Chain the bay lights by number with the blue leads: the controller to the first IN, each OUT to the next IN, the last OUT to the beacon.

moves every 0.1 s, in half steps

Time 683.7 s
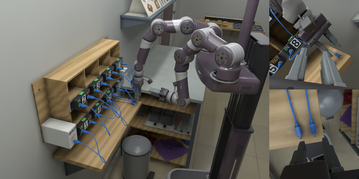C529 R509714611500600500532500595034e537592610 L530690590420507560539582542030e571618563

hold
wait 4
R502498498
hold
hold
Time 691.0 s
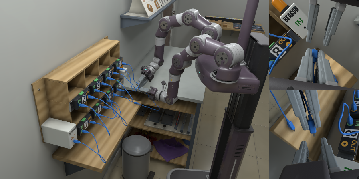C529 R509696619441559446456420460028e554594645 L514698608420508560541580544012e568626564

R506498541490566459500 L468506426525502476500
R509504531483586452500 L460512407531504469500
R510510515479596451500 L455510399534504467500
R509514495476602457500 L455510397534504465500
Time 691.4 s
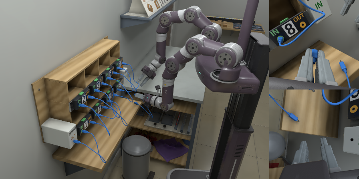C529 R510697626438574473422438506028e553586638 L506701590424511564557559557012e556625549

R507520473473606467500 L456508401534504467500
R508524459472610477500 L465508418529504473500
R507524454475612489500 L476504443520502480500
R507524454476610501500 L487502468511502489500
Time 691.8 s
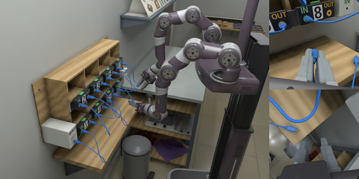C529 R511702619444583504446459574028e547585616 L498703573428513568568533565012e547627531

R507522454476610516500 L495498487
R507520454477608524514
R507520452477606530500
R507522450475604527500
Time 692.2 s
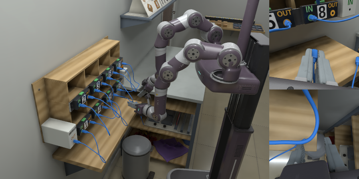C529 R512707609447578533523475594042e547593590 L497703571429513569569531566012e547627529

R509522451470600521500
R511520457470582515500
R509514471477558510500
R506508485485532504500
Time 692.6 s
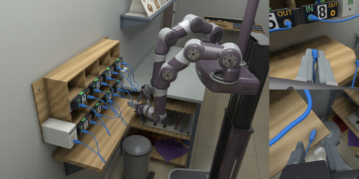C529 R513712599462581545575498566042e548597578 L497703571429513569569531566012e547627529

R503502494494514501500
R502498500
hold
hold
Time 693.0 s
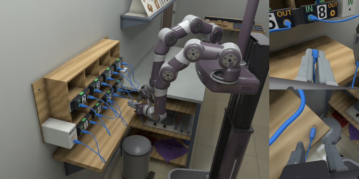C529 R513712598464582545579500562042e548597578 L497703571429512569569531566012e547627529

hold
hold
R504498504 L502498502
hold
hold
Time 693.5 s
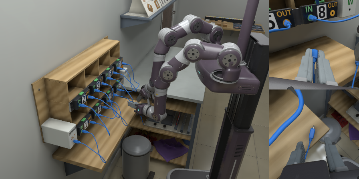C529 R514712599464582545579500562042e548597578 L497703571429512569569531566012e547627529

hold
R491520511500508500486
R480542522500518500500
R473552525500522500500
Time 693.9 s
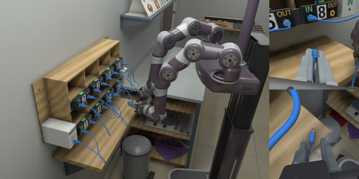C529 R511718602468582548584500555028e546602580 L497703571429513569569531566012e547627529

R475548524498520500500 L502498502
R486532517498512500500
R495514508
hold
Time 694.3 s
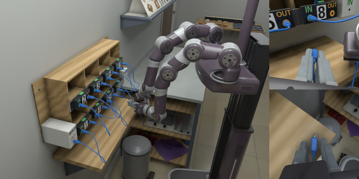C529 R508723605472582550588500548028e545610582 L497702571429512569569531566012e547627529

hold
hold
R500502502502500500472
hold
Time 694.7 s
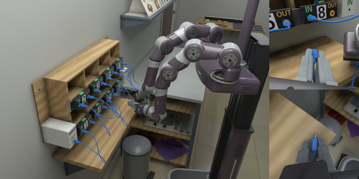C529 R507723604472582550588500548012e545611582 L497703571429512569569531566012e547627529

R502502502500500500500
hold
hold
hold
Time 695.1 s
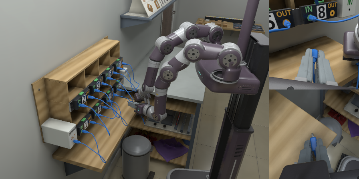C529 R507723604472582550588501548012e545611582 L497703571429512569569531566012e547627529

hold
hold
hold
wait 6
R508494503 L510498497
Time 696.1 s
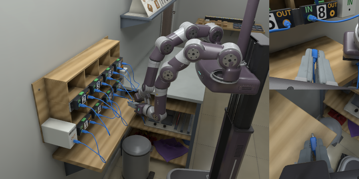C529 R507723604472582550587501548012e545611582 L497702571429512569569531566012e547627529

R510486503500498498500 L523498492
R509470511504488498500 L541498488
R508456523510476499500 L558498484500500500500
R503448547523456496500 L569494491
